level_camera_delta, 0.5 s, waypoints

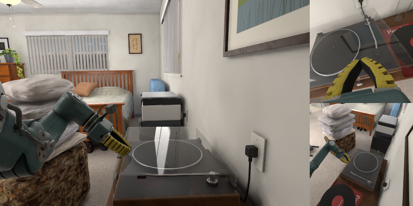R -93 261 597, 73 68 3, 3 1 -100, 0. Camera 415, 0 17 99, 100 2 0

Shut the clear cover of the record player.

R497514500499500501501
